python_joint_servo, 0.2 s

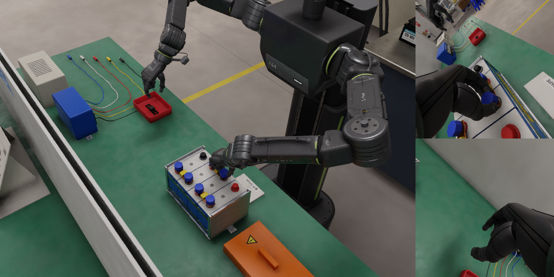R joints 115 76 -123 129 -124 59 -117, 466 -285 217, 0 0 -100, 100 1 0, 22, tips 12 15 105, 13 63 105, 5 36 62, -8 34 55, -18 33 50. L joints 98 45 -117 105 118 -40 -48, 460 103 152, 1 2 -100, -1 100 2, 19, tips 16 -24 104, 20 -55 105, 5 -56 105, -8 -36 47, -18 -35 43. Torso joints 710. Base. Camera 959 684 1055, -42 -57 -71, -80 60 0
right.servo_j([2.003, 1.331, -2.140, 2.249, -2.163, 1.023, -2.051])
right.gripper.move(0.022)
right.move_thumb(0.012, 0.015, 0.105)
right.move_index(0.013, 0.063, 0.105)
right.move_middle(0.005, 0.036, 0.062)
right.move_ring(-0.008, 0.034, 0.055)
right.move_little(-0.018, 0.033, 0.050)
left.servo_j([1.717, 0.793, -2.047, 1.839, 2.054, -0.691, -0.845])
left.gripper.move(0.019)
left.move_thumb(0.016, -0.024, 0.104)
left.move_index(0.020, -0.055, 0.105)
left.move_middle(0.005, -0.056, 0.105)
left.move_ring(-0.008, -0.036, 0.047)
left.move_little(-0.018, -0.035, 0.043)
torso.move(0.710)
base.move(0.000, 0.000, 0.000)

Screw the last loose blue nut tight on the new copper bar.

right.servo_j([2.002, 1.330, -2.140, 2.247, -2.163, 1.022, -2.050])
right.move_index(0.012, 0.063, 0.105)
right.move_little(-0.017, 0.033, 0.049)
left.servo_j([1.602, 0.737, -1.899, 1.678, 2.206, -0.971, -1.261])
left.gripper.move(0.004)
left.move_thumb(0.012, -0.037, 0.100)
left.move_index(0.019, -0.049, 0.104)
left.move_middle(0.005, -0.049, 0.103)
left.move_ring(-0.009, -0.036, 0.047)
